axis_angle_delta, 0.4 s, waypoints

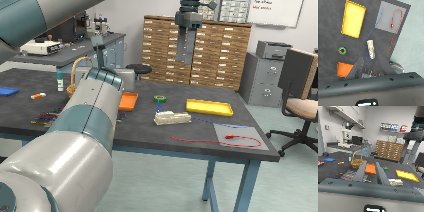R 331 474 1071, -32 94 -9, 95 32 0, 34. L 510 747 1075, 0 0 -100, 52 -86 0, 58. Camera 598 -171 1241, -16 92 -37, 97 21 8

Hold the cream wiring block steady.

right position: 0.0 0.0 -10.0
left position: 0.0 0.0 -10.0
